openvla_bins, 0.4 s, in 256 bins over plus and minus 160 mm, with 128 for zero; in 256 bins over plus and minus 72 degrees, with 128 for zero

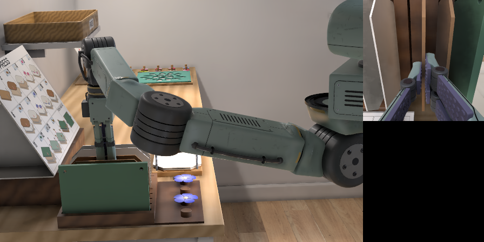R -176 82 1423, 4 96 27, 1 27 -96, 3. Base. Camera 587, -3 -96 -27

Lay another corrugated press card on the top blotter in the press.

132 80 117 129 124 129 0 128 128 128
